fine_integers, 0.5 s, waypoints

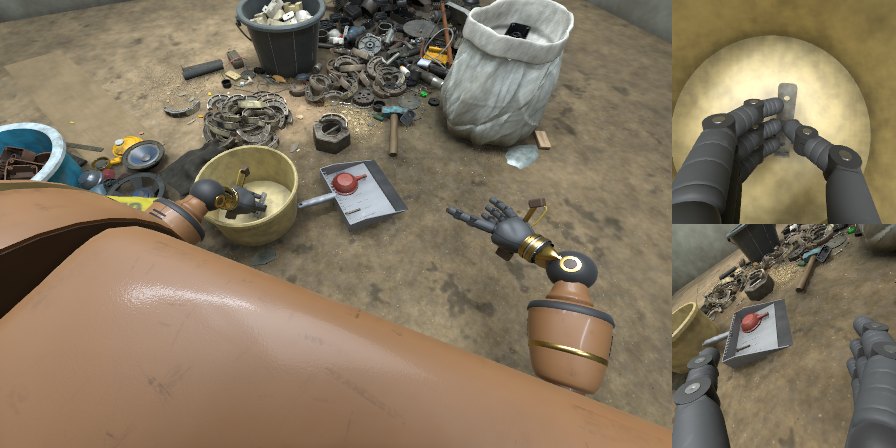R 606 -154 182, 61 71 -35, 60 -70 -38, 126, tips 0 -75 145, 23 74 147, 0 74 147, -23 74 147. L 500 438 47, 53 -3 -85, -6 -100 0, 0, tips 0 8 145, 23 -10 147, 0 -10 147, -23 -10 147. Camera 114 25 769, 48 19 -86, 36 -93 0
60600,-15379,18249,-20872,-4662,-11892,12610,0,-7530,14509,2303,7362,14675,0,7362,14674,-2303,7362,14675,49962,43777,4700,29992,-948,8651,28,0,833,14468,2303,-980,14650,0,-965,14673,-2303,-967,14658

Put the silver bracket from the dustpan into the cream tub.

60606,-15371,18261,-20869,-4661,-11897,12610,0,-7528,14510,2303,7360,14675,0,7360,14675,-2303,7360,14675,49957,43781,4720,29996,-942,8653,11371,0,6859,14810,2303,-9337,13617,0,-6433,14923,-2303,-10166,13019
